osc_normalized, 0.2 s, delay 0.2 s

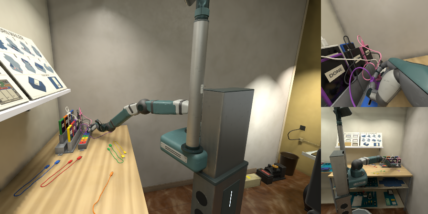R 829 404 50, 40 81 -44, 91 -39 11, 4, tips 19 34 106, 21 60 108, 7 45 62. Base. Camera -462 631 501, 79 -58 -20, -59 -81 3

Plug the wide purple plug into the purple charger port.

[0.000, 0.005, 0.002, 0.000, 0.000, 0.000, 0.99, 0.000, 0.000, 0.000, 0.000, 0.000, 0.000, 0.000, 0.000, 0.000, 0.000, 0.000, 0.000]
